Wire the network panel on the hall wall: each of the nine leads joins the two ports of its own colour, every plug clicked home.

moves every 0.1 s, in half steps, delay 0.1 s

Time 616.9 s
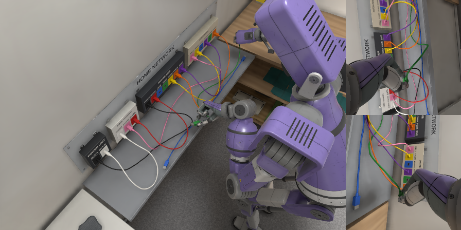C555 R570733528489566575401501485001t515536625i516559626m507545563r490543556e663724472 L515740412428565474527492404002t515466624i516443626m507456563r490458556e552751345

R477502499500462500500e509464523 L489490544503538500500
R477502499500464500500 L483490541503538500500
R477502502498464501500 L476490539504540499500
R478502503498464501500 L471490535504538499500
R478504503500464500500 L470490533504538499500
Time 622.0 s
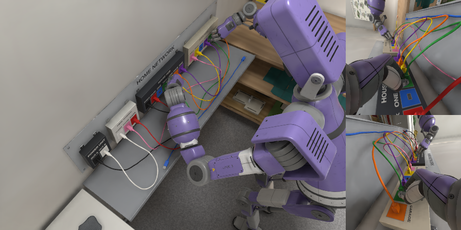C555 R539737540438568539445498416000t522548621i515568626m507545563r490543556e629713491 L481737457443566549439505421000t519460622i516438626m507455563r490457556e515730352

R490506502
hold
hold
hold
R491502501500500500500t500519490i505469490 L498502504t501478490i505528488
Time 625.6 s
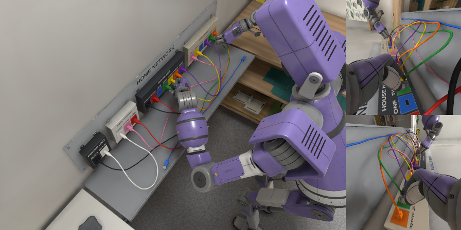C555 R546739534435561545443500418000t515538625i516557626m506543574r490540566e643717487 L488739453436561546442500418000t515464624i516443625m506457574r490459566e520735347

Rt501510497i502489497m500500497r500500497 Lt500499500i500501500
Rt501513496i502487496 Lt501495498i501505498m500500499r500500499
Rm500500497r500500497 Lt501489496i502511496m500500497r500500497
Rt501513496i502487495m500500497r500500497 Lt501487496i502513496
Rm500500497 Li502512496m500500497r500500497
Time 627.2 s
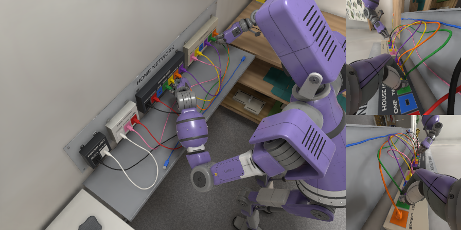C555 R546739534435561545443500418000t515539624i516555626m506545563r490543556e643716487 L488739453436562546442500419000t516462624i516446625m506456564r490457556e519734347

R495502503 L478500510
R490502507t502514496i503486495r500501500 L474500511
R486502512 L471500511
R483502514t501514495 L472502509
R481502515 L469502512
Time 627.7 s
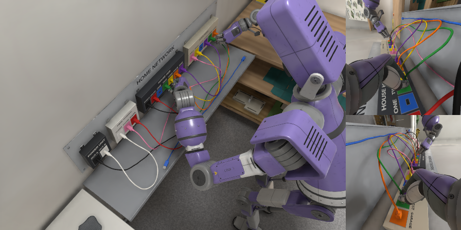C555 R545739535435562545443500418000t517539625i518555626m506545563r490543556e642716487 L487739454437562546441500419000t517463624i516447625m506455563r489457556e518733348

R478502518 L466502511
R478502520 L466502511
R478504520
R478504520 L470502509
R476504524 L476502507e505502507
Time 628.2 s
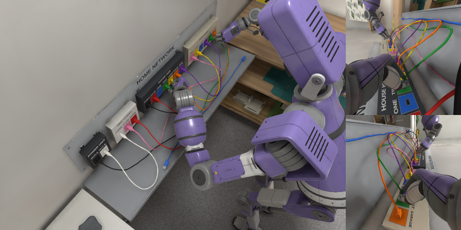C555 R544739536435562544444500417000t517540624i519555626m506545563r490543556e639716488 L487739455437563546441500419000t517463624i517447625m506455563r489457556e518733349

L480500507
hold
R480504521
R484504516
R486504512
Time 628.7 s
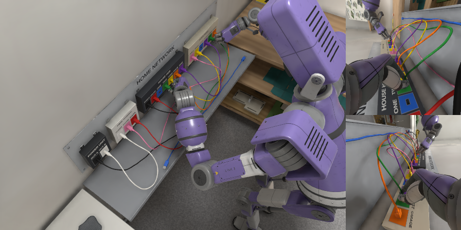C555 R543739536435562544444500417000t518540624i519555626m506545562r490543556e638716488 L487739454437562546441500419000t517463624i517447625m506455563r489457556e519734349

hold
hold
R492502506 L490500502i502511496
R498502501500500500500t499507497i500490496m500500503r500499502 L498500501500500500500t499491497i501506498m500500502r501501502
R498500501t498498499i498499498m500499506r500497506 L500500500t499500499i500497499m500503505r501502506
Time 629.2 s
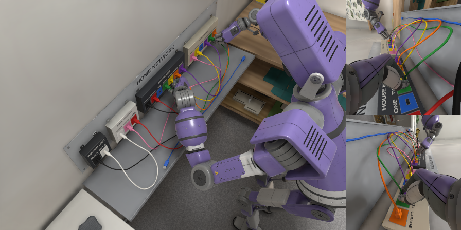C555 R544739536435562545443500418000t517540624i518555626m506545563r490543556e640716488 L487739454436562546442500419000t517463624i517447625m506455563r489457556e519734349

R500498500t499491500i498507499m500499510r500499507 L502498499t499506500i499491500m500501509r500501507
R507492495t499491501i498509500m500499508r500499506 L513488491t499507500i499490500r500501506
R516484491t499492501i498509500m500499504r500499505 L527476476t499507501i499492501m500500504r500501505
R529478482t499497500i498504500m500500502 L538466454500494500500t499503500i499497500m500500502
R537478477500502500500i499500500 L540466438500486500500m500500502
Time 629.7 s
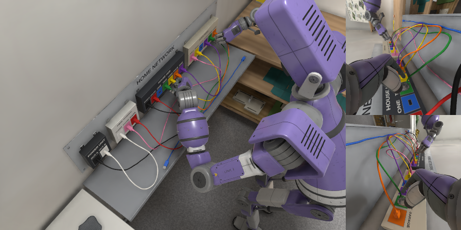C555 R546737534435562544443500418009t515530624i516564625m506543573r490540565e642716488 L490735451437562546442500419009t515470624i516436625m506457573r490460565e519734347

R537482479500510500500 L529476436500478500500t500499500
R530488484500514500500 L514490444499472498500
R516494491500510500500 L504498468499480498500
Li500500501
R500500500 L499500498
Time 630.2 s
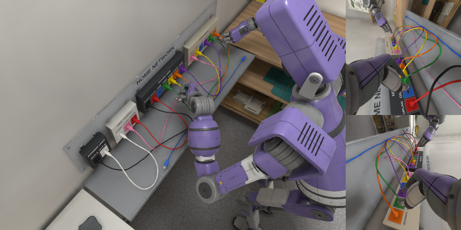C555 R553733530439562549437500422009t515530624i515564625m507543574r490540566e654713485 L496731438430563534456501410008t515470624i515436625m506456574r490460566e524738339

hold
Rt500502500i500498500
R506498498498506501500t500504500i500496500 L499502491500492500500
R511498495497512500500i500495500 L497502482500484500500
R516498491497522500500t500504500i500495500e538482491 L497504471500474500500
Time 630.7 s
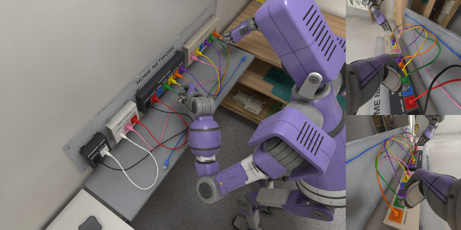C555 R554733530440562550435499424005t515533624i515561625m506543574r490540566e655713485 L495731436429563531460500408008t515469624i515436626m506456574r490460566e524738339

R520498491500528500500t500503500i500496500 L495506465500468500500
R522500490500534500500t500503500i500497500 L493510461502464499500e538526503
R522504490500536500500i501497499 L490510461502462499500e541526506
R523506491497538500500t501506498i501492497m500500498r500500498 L489512459500460500500
R523506494497538500500t500499500i500499500m499500500r500500499e513528474 L489510459500460500500
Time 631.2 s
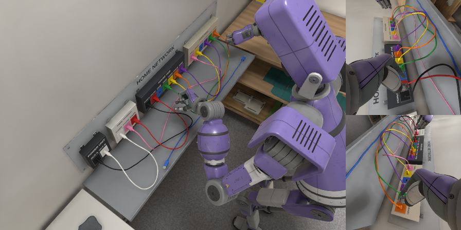C555 R560733528457563565417499445000t515537624i516555625m506543574r490540566e665709482 L493733426423563509489502401008t515469624i515436626m506456574r490460566e533744338

R521508495498538501500t500503499i500497499 L491510460500462500500
R521510495500540500500t501507498i501494498m500500497r500501498 L490510458500462500500
R520510498500540500500t501510497i502490496r500500497 L489510459499462498500
R520512501500538500500t501505498i501495498r500500497 L487510460499460498500
R520514501499538498500t500499500i500501500m500500497r500500497 L489512459500460500500
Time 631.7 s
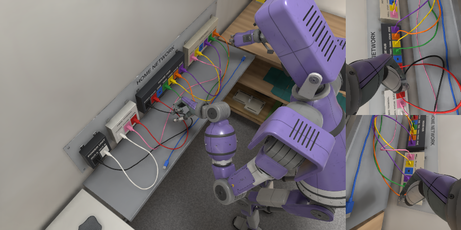C555 R567736527481564575403498477000t515540623i517551624m506543570r490541563e666719474 L490736414425564482524502403008t515469624i515436626m506456574r490460566e540747340

R519514499499538498500t500497501i499504501m500500504r500500504 L489512459500462500500
R519516499497538500500t500501500i500501500m500500503r500500503 L486510459500462500500
R519516499499540498500t500504499i500497499m500500501r500500501 L486510459499460498500
R519516499499538498500t501509497i501492497m500500497r500500497e459544470 L489510459499460498500
R517516500500538500500t501510497i501491497m500500497 L487510458500462500500
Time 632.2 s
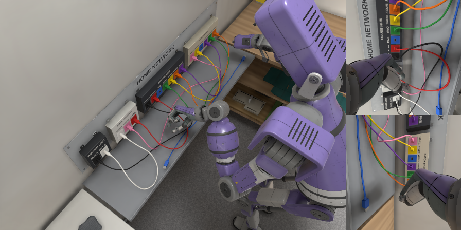C555 R573740527508565576401499512000t515540623i517552624m506543572r490540564e658732466 L487739402437565457557501418008t515469624i515436626m506456574r490460566e545750344

R516518501500538500500t500501500i500499500m500500497r500500497 L485510457500462500500
R516518501499538498500t500499500i500501500m500500497r500500497 L485512457499462498500
R516520501499538498500t500497501i499505501m500500502r500500505 L485512457500460500500
R516524501499536498500i499503501 L485514454500460500500
R516528501500530500500 L483520448499462498500
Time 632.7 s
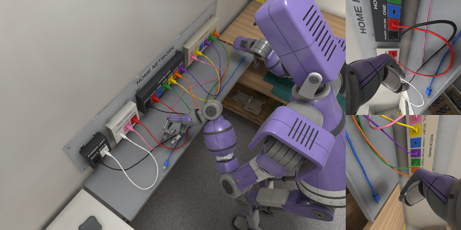C555 R578745527533566568410500544000t515539624i516555625m506543570r490540563e647741459 L484742389456565438582501442008t515469624i515436626m506456574r490460566e548750348

R517534500500526500500m500500502 L483530444499466498500
R514538500m500500502 L486542451500478500500e508504473
R509538499499506498500m500500502 L489550464500488500500e512504465
R504532499m500500502 L495546479500494500500
R501522502 L497538492
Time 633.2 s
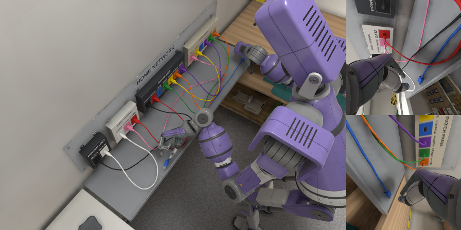C555 R582754527544566561419500558000t515538624i516556625m506543573r490540566e644745454 L481752377471565430593500462008t515469624i515436626m506456574r490460566e550751344

R500512500 L499522498
R500504500
hold
hold
R500508500501498502500t500497500i500504500 L501510502
R500518500501496502500t500493500i499508500 L503520500
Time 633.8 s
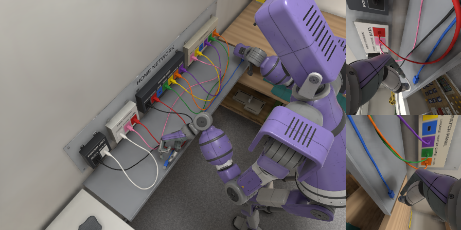C555 R582756527544566561418500558000t515538624i516556625m506543574r490540566e644745453 L481756377471565430593500462008t515469624i515436626m506456574r490460566e551751342

R500526497500494500500 L503526500502502499500
R499528498500492500500 L500528500
R500526500 L497526502
R500522500 L495522503
R500518500 L497518502
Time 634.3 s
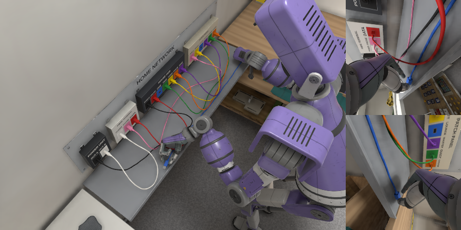C555 R582762527540566564416500554007t515531624i515563625m506543574r490540566e647745451 L481762377471566430592500462008t515469624i515436626m506456574r490460566e554752340

R500512500 L498512501
L498506501
hold
hold
Lt501501500
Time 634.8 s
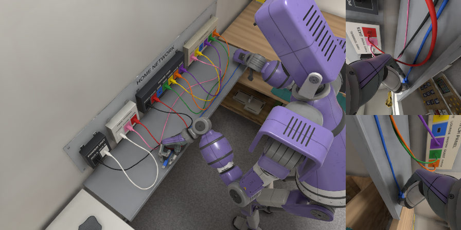C555 R582765527540566564416500554008t515531624i515563625m506543574r490540566e647745450 L480765377471566431592500462008t515469624i515436626m506456574r490460566e554752340

R500500500t500502500i500498500 Lt500497500i500504500
Rt500504500i500496500 Lt500495500i500507500
Rt500504500i500495500 Li501507500
Rt500504500i501495500 Li500504500
Rt500502499i500497499 Lt501492498i502510497m500500499r500500499
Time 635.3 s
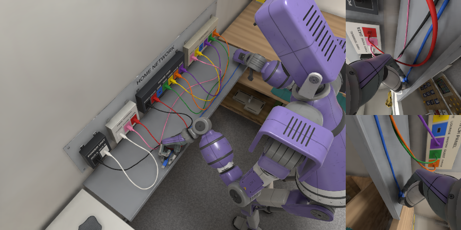C555 R582765527540566564416500554003t515533624i515560626m506543574r490540566e647745450 L480765377471566431592500462003t515467625i515440627m506456574r490460566e554752340

Rt501508497i502491497m500500498r500500498 Lt502485495i503517494m500500497r500500497
Rt502515495i503485494m500500497r500500497 Lt502480493i504521492
Rt502517494i503485494m500500497r500500497 Lm500500497r500500497
Ri502485494m500500497r500500497 L501500502m500500497r500500497
R501490494m500500497r500500497 L505490507m500500497r500500497
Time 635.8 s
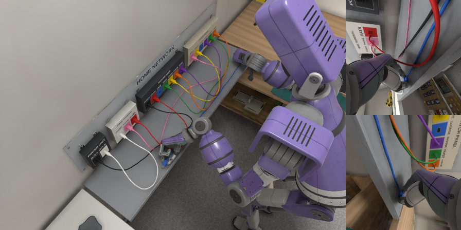C555 R582765527540566564416500554001t515535624i517558625m506544571r490540563e647745450 L480764377471566430592501462001t514465624i518442626m506456571r490460563e554752340

R502478486m500500497r500500497 L508476514m500500497r500500497
R504462478m500500497r500500497 L508454521
R505454472 L510440525m500500497r500499497
R508442465m500500497r500501497 L513426530
R509436460 L517416535m500500497r500499498e468488552
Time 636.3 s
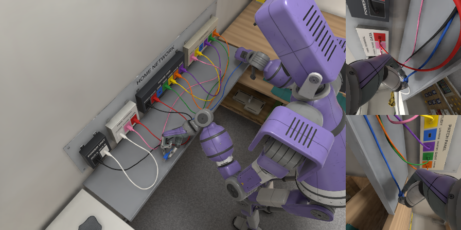C555 R583757522540566564416499554001t515535624i516558625m507544567r490541559e648745449 L482754382471566431592500461000t513465624i520443626m506456566r490459558e552751345

R509434457m500500497 L526414533502504499500
R506436459r500501499 L534426525502506496500m500499498r500499499
R505444465500500500500 L542464505502512496500
R503456473m500501499r500501499 L544502489503514493500
R503474483 L530514487501510494500
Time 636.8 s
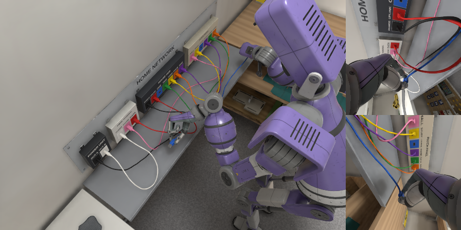C555 R585741512540566564415499553001t515535624i516558625m507544564r490542556e647745450 L490738387468568434589499455001t513465624i520443626m506455563r490458556e548749355

R501490494500500500500
hold
L498500501500500500500
hold
R498500501 L503502500502502499500
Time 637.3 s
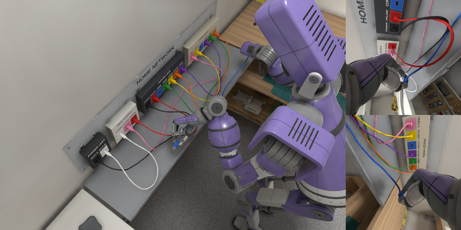C555 R585738510540566564415499553002t515535624i516558625m507545563r490543556e646745451 L493740386467569435588498453001t513465624i520443626m506455563r490458556e551750352

R493500505500494500500 L521510502502512496500
R487504509500486500500 L539516507503524491500
R482516513500476500500 L546514517504530488500
R478524510500470500500 L545508530504532488500
R473522497500466500500 L541502537502534489500
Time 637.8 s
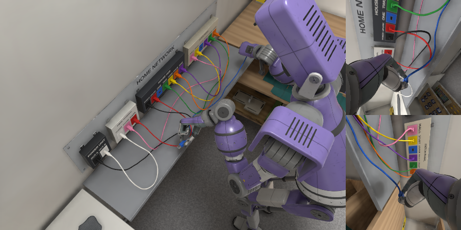C555 R582740513532566568410499543002t515535624i516558625m507545563r490543556e648744452 L500742389461572443578493438001t512465624i520443626m506455563r490458556e555752349

R473510482500462500500 L536496538502534489500
R475500471500462500500 L531494537501534492500e496500505
R477496467500462500500 L527492539501534494500e492498506
R477494470500462500500 L523492543499534496500
R474490474501462502500 L518490543499534496500
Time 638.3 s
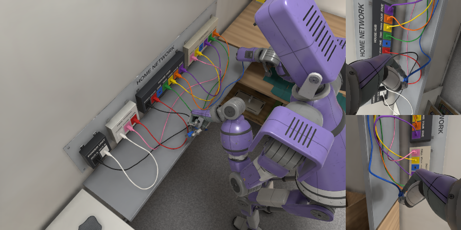C555 R574742507508565575401500511002t515535624i516558625m507545563r490543556e659739454 L508741400451576457555489417001t512465624i520443626m506455563r490458556e557752349

R471490479500462500500 L512490545500538497500
R470490485498464501500 L504490544500538500500
R467488494498466501500 L495490542501538502500
R467488498500466500500 L489490540501536502500e460490491
R466488504500466500500 L482490537502536503500e442486480
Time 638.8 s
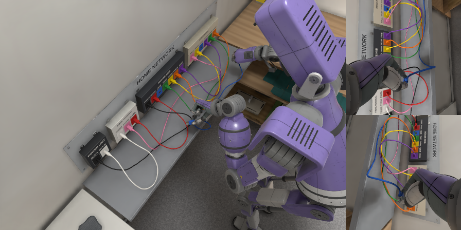C555 R565739503483566574402499478002t515535624i516558625m507545563r490543556e665730462 L510739412440576476524488404001t512465624i520443626m506455563r490458556e553751352

R469490507500466500500 L477492533503536505500e438482470
R471492511500468500500 L476492529505536504500e448484468
R472490512500468500500 L475490527505536504500e450482467
R471490515500468500500 L475492527506538505500e457482466
R471492515500470500500 L474494526506538505500
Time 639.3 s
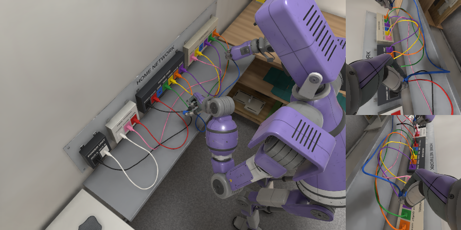C555 R556736505462565565414500450002t515535624i516558625m507545563r490543556e666717475 L503736421433574499492491401001t512465624i520443626m506455563r490458556e538746346

R473494514498470501500 L474494526507536507500
R474494516498472501500 L473496524509536506500
R472496519500472500500 L471496525509536506500
R469498519500470500500 L469498529509534506500
R462502522500470500500 L462500536511534505500
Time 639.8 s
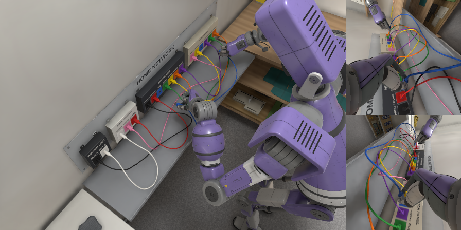C555 R548735509446565553430500429002t515535624i516558625m507545563r490543556e662704486 L496735429433569527460496408001t512465624i520443626m506455563r490458556e530742338

R454504522500474500500 L456504543509532503500
R452508522500482500500 L454508546507522503500
R454510522 L458512544503512500500
R464512518500498500500 L469514536
R473510514 L477510526501502502500
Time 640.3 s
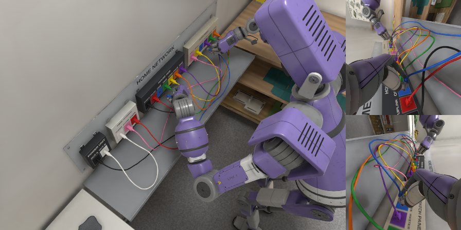C555 R536737515438565544442500418002t515535624i516558625m507545563r490543556e647712489 L485736441438566543442500418001t512465624i520443626m506455563r490458556e522737340

R487506506 L489506512
L496502505500500500500
hold
hold
Lt505483494i499518492r500499499
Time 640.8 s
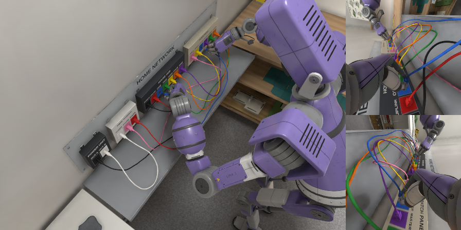C555 R534738516438565544442500418002t515535624i516558625m507545563r490543556e643714489 L483737444438565544442500418001t512465624i520443626m506455563r490458556e521736343

Lt505485495i499516493
Lt505486496i501515494
Lt503487496i502514495
Li502513496
Lt501488497
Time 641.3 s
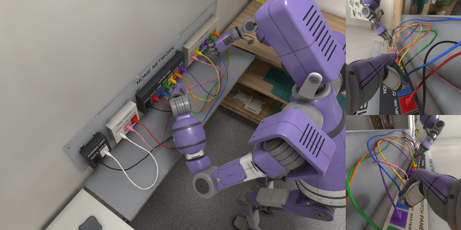C555 R534738516438565544442500418002t515535624i516558625m507545563r490543556e643714489 L483738444438565544442500418002t514466625i516442626m506455563r490457555e521736343

hold
Lt501489497i502513496
R498500501 Li502512496
R495500503498498501500 L496502501502498499500t501489497
R491500504 L492502503505494497500e510508508
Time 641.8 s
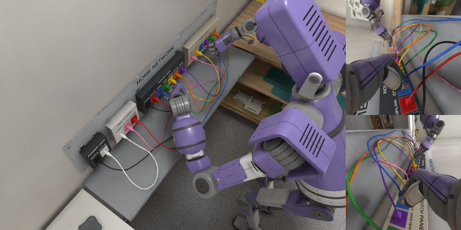C555 R534738516438565544442500418002t515535624i516558625m507545563r490543556e643714489 L483738444438565544442500418002t513466625i516442626m506455563r490457555e521736343

R487500506496498501500 L490502507507492495500t501489497
R489500508494500499500 L490500507505490494500t501489497
R489500508494500499500 L490500507505490494500
R490500507 L490500507507492495500
R490500507 L490500507
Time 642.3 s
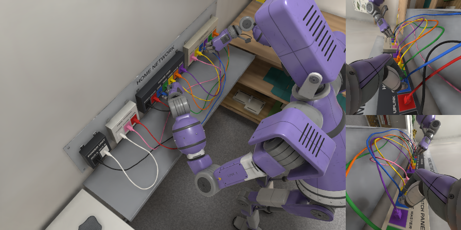C555 R531738518438567540443497418002t515535624i516558625m507545563r490543556e638715489 L481738445438566542449507414002t512466625i516443626m506455563r490457555e523737345

R490498507t503516495 L492500506t500489497
R493498507 L492498506
R493500507 L492498506
hold
R493502505500500500500
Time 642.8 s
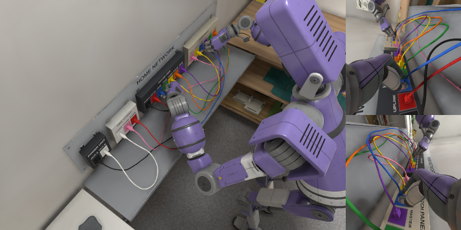C555 R529737519438567540443496418002t517535624i516558625m507545563r490543556e636715489 L479738446438566543450509414002t512467625i516443626m506455563r490457555e523737346

L495502503
hold
hold
Rt501520493i504480492 L489502505t500483495i502514495r500500501
Rt503534483i507467482m500500501r500500501 L483504507t503469487i505528486m500500502r500501502
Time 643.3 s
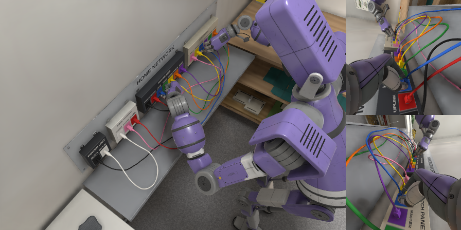C555 R529737519438567540443496418002t517535624i516558625m507545563r490543556e635715490 L479738446438566543450509414002t512467625i516443626m506455563r490457555e523737346

Rt505543474i508458471 L481504508t506455474i508541472
L481502508t507452470i509545467m500500501
R491502509i509457471m500500499 L476502512i509544468m500500499r500499499
R488502514r500500499 L473504514t507454471
R484504516t505540476i511455470 L471504515t510456472i510547468
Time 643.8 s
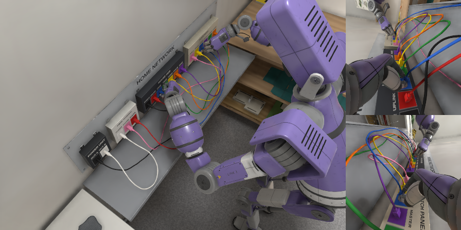C555 R529737519438567540444496418000t517539623i516560625m507545563r490543557e635715490 L477738447439567543450509414000t512462623i517441626m506455564r490457557e522736348

R483504517t504538477i511454469 L471504515
R479504519 L473504514
R477504523t503534479i512451467 L476504514
R476506522t503536477i511452470
R475506520 L479506512
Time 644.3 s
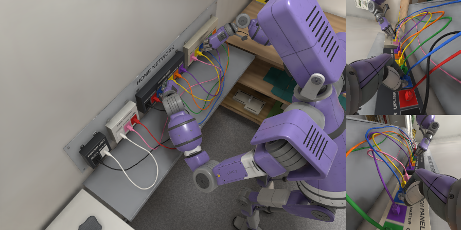C555 R527737521438568539444497417000t521543621i515564626m507545563r490543556e631715490 L476738448439567543449509414000t515461623i517440626m507455564r490457556e521735349

R477506519 L487504509
L493504507
R478508518 L493504507
R480508517 L491502509500498500500
R484506511 L491502509
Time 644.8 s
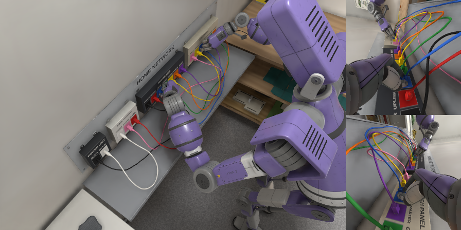C555 R527737522438568539445497417000t523544621i515564626m507545563r490543556e630715490 L476738448438566543450508414000t515461623i516440626m507455564r490457556e521736348

R487506506
R489506505
hold
hold
R492502503500500500500t499527485i508461481 L495502503t505466482i507540479m500500499
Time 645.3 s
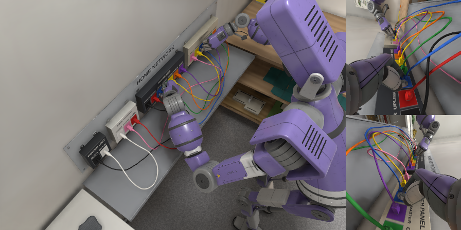C555 R527737522438568539444497417000t523544621i515564626m507545563r490543556e631715490 L476738448438567542450508414000t515461623i516440626m507455564r490457556e521736348

R498500501t499510496i502485496 L500502500500500500500t502488496i502515496m500500499
R498498501t501500500i500501500 L502502499t500501500i500499500m500500501
R500500500t501500499i500502500 Lm500500501
R507500495t500500499i500502500 Lt501501499i500498499
R515502487 Lt501501499i500498499
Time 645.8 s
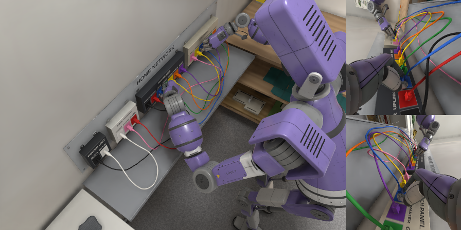C555 R527737521438568539444497417000t523540622i515566626m507545563r490543556e632715490 L476738448438567542450508414003t514464624i516437627m507455564r490457556e521736348

R519502485 Lt501505500i499497499m500500501r500501501
R517502486 Lt501506501m500502504r500501505
Rt501502499 Lt500504501i499500500m500502505r500503506
R503500498 Li500502500m500502505r500502507
Rt500501500i500499500 Lm500499506r500501505
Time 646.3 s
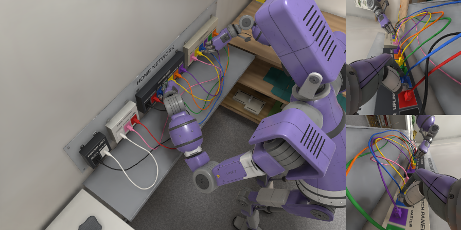C555 R531738518438568539444497417000t523541621i515567626m507545563r490543556e637715489 L476738447438567542450508414009t515470624i515434626m507457568r490459561e521736348

Rt499499501i500497500m500500501r500500501
R500502500501500502500t499497501 Lm500499504
R502504496508502504500 Lr500500501
R505508489513502508500i500498499
R505508487510502508500
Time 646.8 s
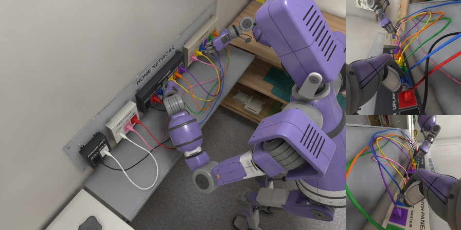C555 R531738518437565542444499417001t522539621i515565626m507545563r490543557e638715489 L476738448438567542450508414008t515470624i515436625m507457574r490460566e521736348

R504506488505502504500t499498500m500500502r500499501
Rt496495502m500499505r500498505
R500502497t495494502m500499504r500499505
Rt495495502m500497505r500499506
Rt497496501m500498504r500499505
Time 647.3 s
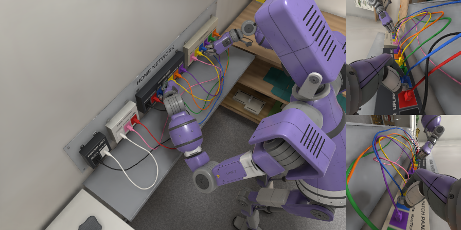C555 R532739516436562545443500418005t518534623i515564625m507543568r490541561e642716488 L476738448438567542450508414008t515470624i515436625m507457574r490460566e521736348

Rt498500501i500497500m499501506
Rt499503500i501495500r500500502
Rt499504500
Rt500504500i501495500
Rt500503500i500495500
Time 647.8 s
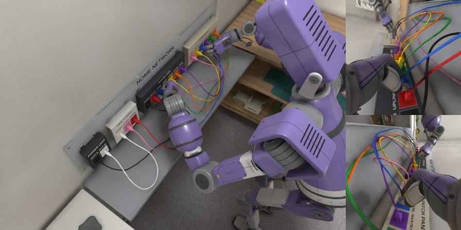C555 R532739516436562545443500418002t515535624i516559625m506544574r490540566e642716488 L476738448438567542450508414008t515470624i515436625m507457574r490460566e521736348

Rt500503500i500495500
Rt500504500i501495500
Rt500502499i501497499
Rt500506498i501493497m500500498r500500498
Rt500509498i501490497m500500497r500500497
Rm500500497r500500497
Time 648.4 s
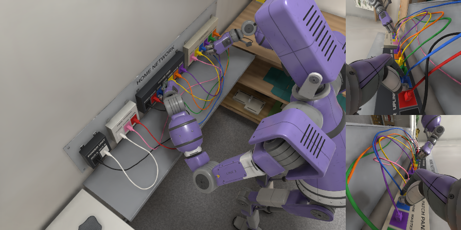C555 R532739516436562545443500418000t515537624i517555626m506544574r490540566e642716488 L476738448438567542450508414008t515470624i515436625m507457574r490460566e521736348

Rt501509497m500500497r500500497
Rt501510497i502489497m500500497r500500497
Rt501511496i502489496m500500497r500500497 L500500500
Rm500500497r500500497
Rt501512496i502488495m501500497r500501497
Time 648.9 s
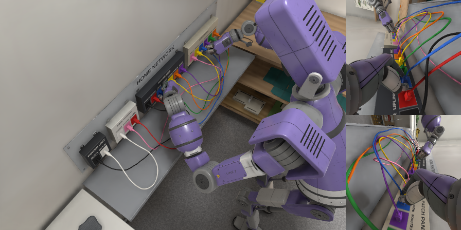C555 R532739516436562545443500418000t515538625i517554626m506544569r490540560e642716488 L476738448438566542450508414008t515470624i515436625m507457574r490460566e521736348

Rm501500497
R502498503t501512496m500500497r500501498
R503498508i502487495m500500497r500501498e503492505
R499498508t501513496m500501498
R492500510r500501499
